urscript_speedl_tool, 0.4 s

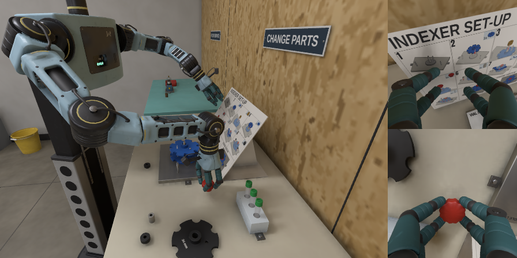R 42 466 533, 0 100 0, -37 0 93, 20, tips 19 -18 130, 19 19 131, -19 19 131, -19 -19 131. L 116 298 943, 64 76 -11, -17 0 -99, 39, tips 19 27 131, 19 -28 131, -19 -27 131, -19 28 131. Base. Camera 1378, -1 44 90, 100 1 0

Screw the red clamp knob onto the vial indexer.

speedl(in_tool([0.000, 0.025, -0.044, 0.00, 0.00, -0.16]), a=5) # right
rq_move(243) # right
set_thumb([0.000, 0.000, 0.000]) # right
set_index([0.000, 0.000, 0.000]) # right
set_middle([0.000, 0.000, 0.000]) # right
set_ring([0.000, 0.000, 0.000]) # right
speedl(in_tool([0.000, 0.000, 0.000, 0.00, 0.00, 0.00]), a=5) # left
rq_move(168) # left
set_thumb([0.000, 0.000, 0.000]) # left
set_index([0.000, 0.000, 0.000]) # left
set_middle([0.000, 0.000, 0.000]) # left
set_ring([0.000, 0.000, 0.000]) # left
set_base([0.000, 0.000, 0.000])
